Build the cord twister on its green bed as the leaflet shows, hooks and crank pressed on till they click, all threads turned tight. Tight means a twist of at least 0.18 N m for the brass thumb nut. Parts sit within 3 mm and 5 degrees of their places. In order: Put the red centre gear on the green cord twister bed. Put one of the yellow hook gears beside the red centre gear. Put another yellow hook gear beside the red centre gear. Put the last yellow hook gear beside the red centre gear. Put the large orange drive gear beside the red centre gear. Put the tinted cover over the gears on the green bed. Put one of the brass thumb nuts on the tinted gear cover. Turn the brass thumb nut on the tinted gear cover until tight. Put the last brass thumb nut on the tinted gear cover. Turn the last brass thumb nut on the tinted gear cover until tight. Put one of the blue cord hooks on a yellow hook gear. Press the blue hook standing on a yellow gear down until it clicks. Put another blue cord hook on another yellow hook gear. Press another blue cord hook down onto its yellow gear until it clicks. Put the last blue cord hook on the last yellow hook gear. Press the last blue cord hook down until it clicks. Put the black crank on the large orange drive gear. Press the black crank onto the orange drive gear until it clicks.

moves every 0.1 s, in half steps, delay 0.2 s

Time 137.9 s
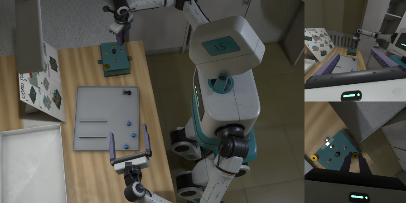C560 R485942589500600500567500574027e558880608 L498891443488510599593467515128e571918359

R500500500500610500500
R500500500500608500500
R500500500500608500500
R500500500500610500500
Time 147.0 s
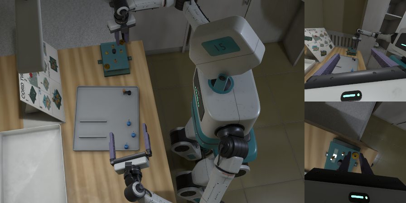C560 R486943589500600500587500550034e558881608 L498891443488510599593467515128e570918359

R500502500500392500500
R500500500500392500500
R500498500500390500500
R500500500500390500500
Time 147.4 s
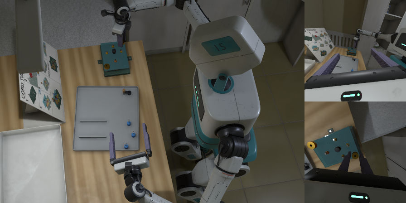C560 R485943589500600500521500598034e558879608 L498891443488510599593467515128e571918359

R500500500500392500500
R500500500500392500500
R500500500500390500500
R500500500500390500500
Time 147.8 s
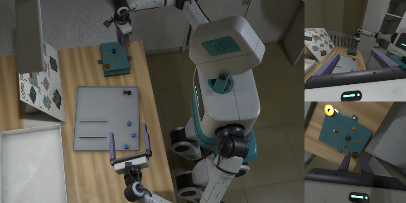C560 R485943589500600500442500581034e558880608 L498891443488510599593467515128e571918359

R500500500500392500500
R500500500500392500500
R500500500500390500500
R500500500500390500500
